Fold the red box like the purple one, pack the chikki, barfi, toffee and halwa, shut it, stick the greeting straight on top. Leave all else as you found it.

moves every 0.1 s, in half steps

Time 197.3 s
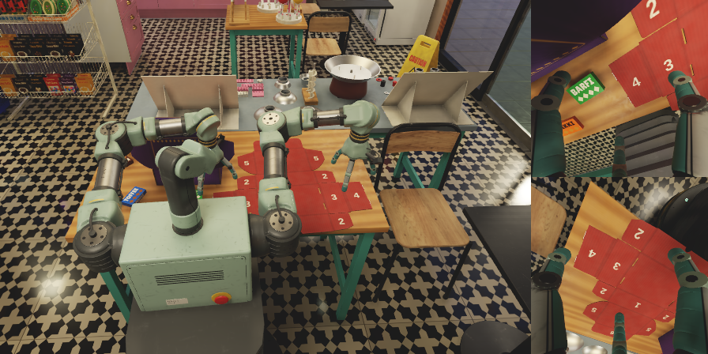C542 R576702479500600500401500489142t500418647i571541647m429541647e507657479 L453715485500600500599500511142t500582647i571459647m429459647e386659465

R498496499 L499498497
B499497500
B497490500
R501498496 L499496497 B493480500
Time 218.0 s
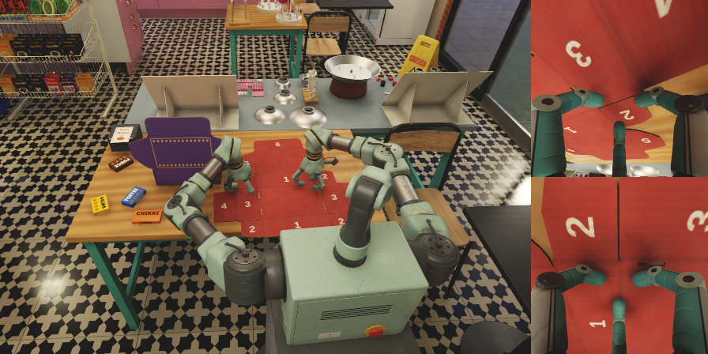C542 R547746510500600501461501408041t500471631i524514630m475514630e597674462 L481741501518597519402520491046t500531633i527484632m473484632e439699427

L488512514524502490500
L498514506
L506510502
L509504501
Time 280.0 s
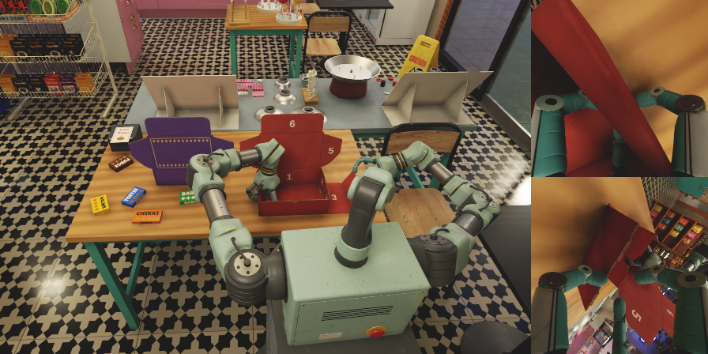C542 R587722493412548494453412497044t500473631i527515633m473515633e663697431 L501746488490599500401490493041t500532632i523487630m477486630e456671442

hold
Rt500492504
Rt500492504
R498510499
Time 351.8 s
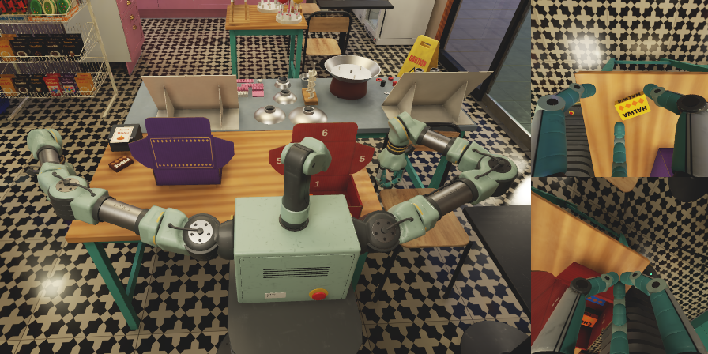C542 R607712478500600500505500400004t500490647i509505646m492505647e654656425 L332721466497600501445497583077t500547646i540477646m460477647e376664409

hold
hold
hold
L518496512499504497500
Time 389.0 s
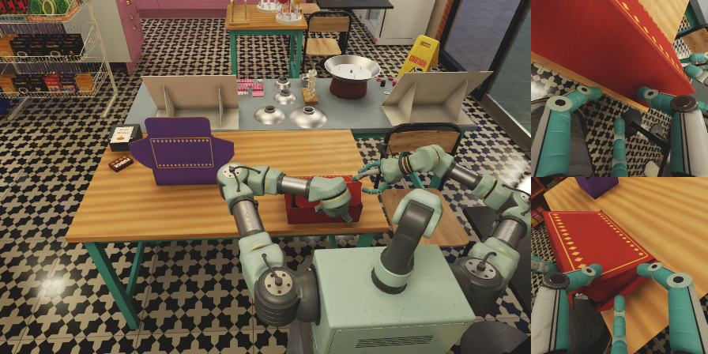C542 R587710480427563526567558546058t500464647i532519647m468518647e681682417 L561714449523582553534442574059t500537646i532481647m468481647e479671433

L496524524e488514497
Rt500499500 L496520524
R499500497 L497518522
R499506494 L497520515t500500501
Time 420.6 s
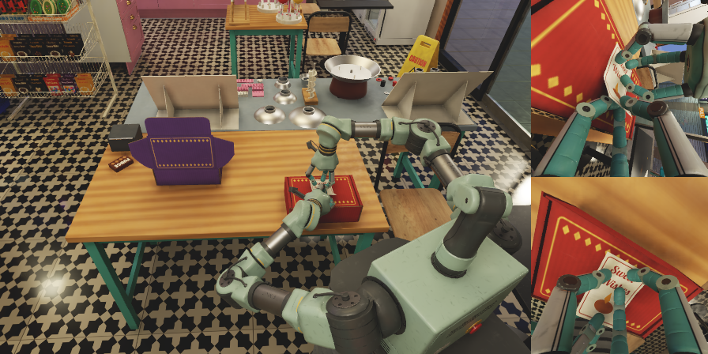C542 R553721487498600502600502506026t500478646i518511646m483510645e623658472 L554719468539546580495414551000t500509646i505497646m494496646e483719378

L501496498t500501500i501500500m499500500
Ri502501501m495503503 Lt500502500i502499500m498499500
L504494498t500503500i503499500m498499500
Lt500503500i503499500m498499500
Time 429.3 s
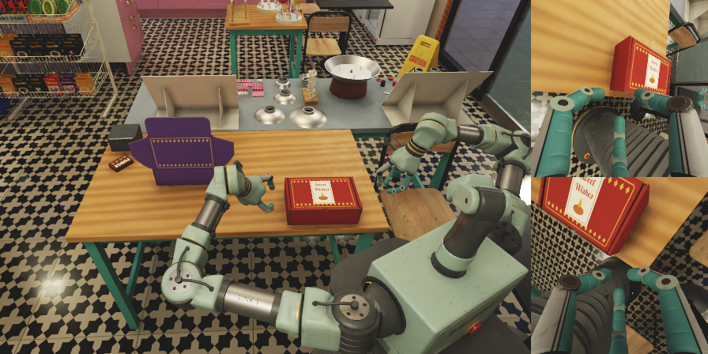C542 R602700462466594499594534503028t500478646i519511647m481511646e690660460 L502701449545574550549433555050t500533647i529484646m471484647e458678355

hold
hold
hold
hold
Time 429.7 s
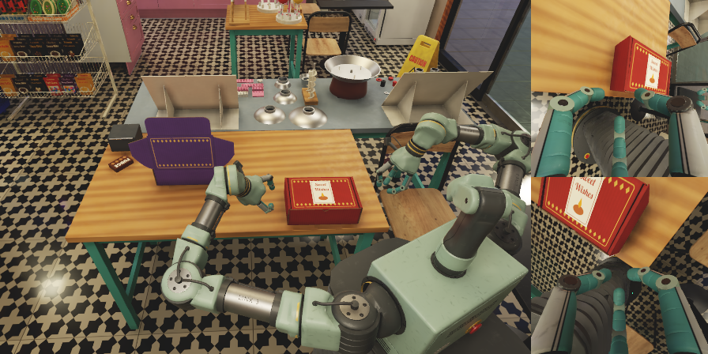C542 R602700462466594499594534503028t500478646i519511647m481511646e690660460 L502701449545574550549433555050t500533647i529484646m471484647e458678355

done
